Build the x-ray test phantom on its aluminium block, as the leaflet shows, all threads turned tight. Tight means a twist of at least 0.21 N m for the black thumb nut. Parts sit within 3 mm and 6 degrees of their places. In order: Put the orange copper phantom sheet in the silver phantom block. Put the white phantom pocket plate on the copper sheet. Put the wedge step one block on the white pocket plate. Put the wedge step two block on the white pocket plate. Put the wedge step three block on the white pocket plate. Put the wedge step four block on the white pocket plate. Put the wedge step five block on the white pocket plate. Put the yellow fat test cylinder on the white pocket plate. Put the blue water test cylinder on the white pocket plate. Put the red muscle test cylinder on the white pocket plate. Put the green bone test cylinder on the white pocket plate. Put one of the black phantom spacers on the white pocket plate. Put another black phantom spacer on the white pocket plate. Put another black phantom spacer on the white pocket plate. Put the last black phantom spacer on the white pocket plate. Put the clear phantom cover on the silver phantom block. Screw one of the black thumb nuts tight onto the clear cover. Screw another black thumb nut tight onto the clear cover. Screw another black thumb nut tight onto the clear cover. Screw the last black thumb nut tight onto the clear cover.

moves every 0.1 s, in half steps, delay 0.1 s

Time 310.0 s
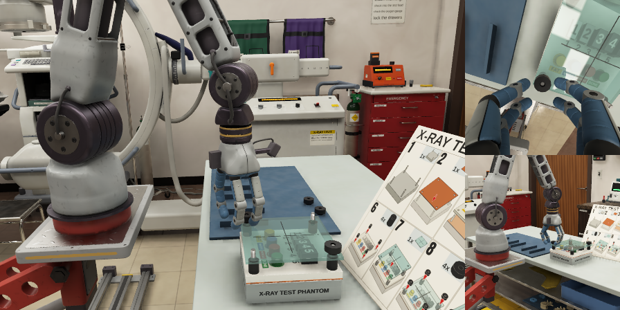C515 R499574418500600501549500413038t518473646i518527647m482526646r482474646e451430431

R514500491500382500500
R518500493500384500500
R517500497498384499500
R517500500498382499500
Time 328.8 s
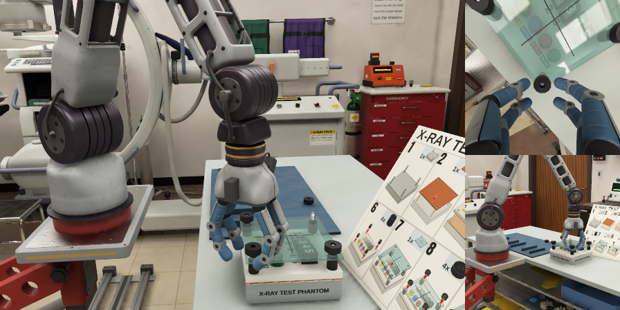C515 R502574383500600501591500458037t519473647i518527647m482526646r482473647e455435415

R518500499498374499500
R519500504499374502500
R517500507499372502500
R516500512500372500500
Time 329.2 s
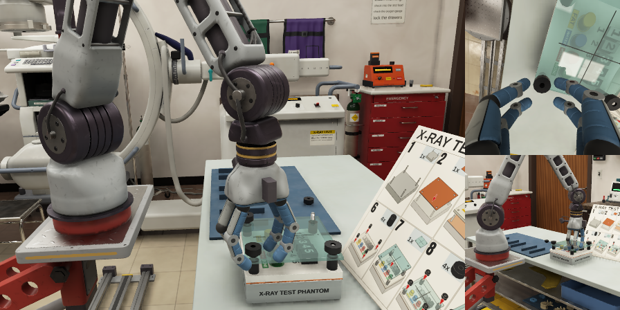C515 R506574383500600500590500544037t519473647i518527647m482526646r482473647e458436415

R512500514501374498500
R510500517498374499500
R504500518498374499500
R500500520498374499500
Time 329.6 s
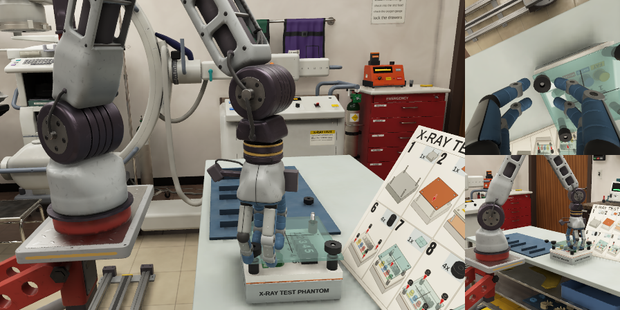C515 R508574386500600500521500598037t519473647i518527647m482526646r482473647e459436416

R497500518500374500500t500503500i500497500m500497500r500503500
R494500518500372500500t500507500i500493500m500494500r500506500
R492500514500396500500t500510500i500490500m500491500r500510500
R494500508500442500500t500511500i500489500m500489500r500511500
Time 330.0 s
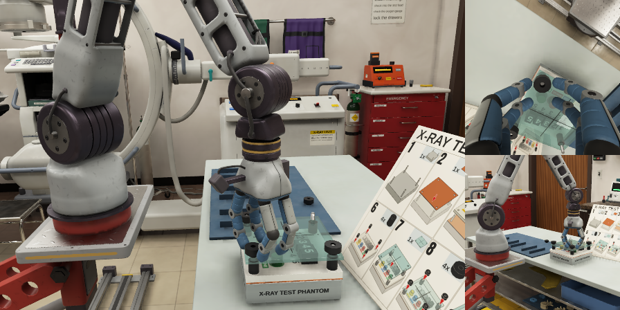C515 R508574390500600500437500578028t519478647i518523647m482522646r482477647e459435418

Rt500502499i500497499m500498499r500503499
Rt500505497i500492496m500495497r500505497
Rt499509495i500486493m500490495r500510495
Rt499511495i500484493m500488495r500511495
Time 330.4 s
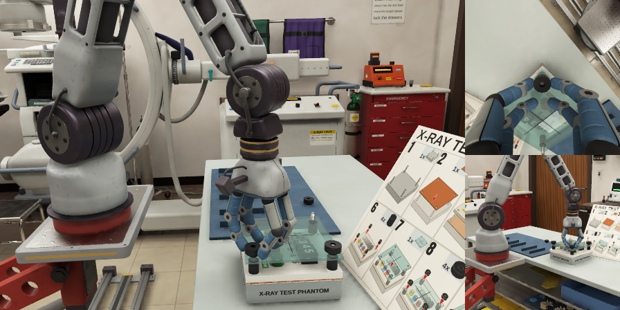C515 R507574390500600500426500567023t519481647i518519647m482516645r482484645e458435418

R501498498500506500500t500512496i500484494m500490497r500509497
R505498494500546500500m500495499
R508498489500592500500
R507498483500618500500
